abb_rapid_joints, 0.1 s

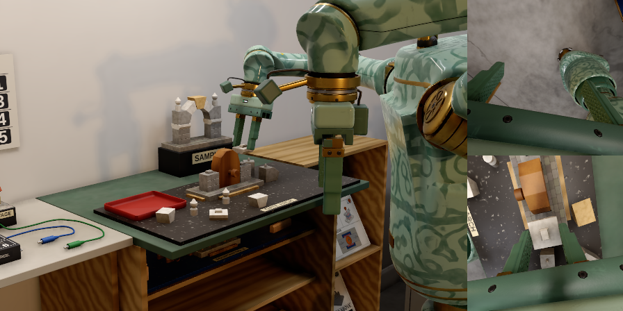R joints 103 76 -84 113 -114 97 -43, 482 -348 118, 17 20 -97, 77 -64 0, 39. L joints 39 131 -22 125 154 -94 41, 320 440 229, 0 0 -100, 0 -100 0, 110. Torso joints 232. Base. Camera 378 1256 468, 8 -97 -23, -100 -8 0
T_ROB_R: MoveAbsJ [103.0,76.5,-84.5,113.4,-113.7,96.6,-42.9], vmax, fine, tool0;
T_ROB_R: g_MoveTo 39.1;
T_ROB_L: MoveAbsJ [38.9,131.4,-21.7,124.6,154.4,-93.6,41.3], vmax, fine, tool0;
T_ROB_L: g_MoveTo 110.0;
Set_torso [231.8];
Set_base [0.0,0.0,0.0];

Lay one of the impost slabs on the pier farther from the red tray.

T_ROB_R: MoveAbsJ [101.2,76.9,-84.9,113.8,-114.0,94.2,-42.0], vmax, fine, tool0;
T_ROB_R: g_MoveTo 31.6;
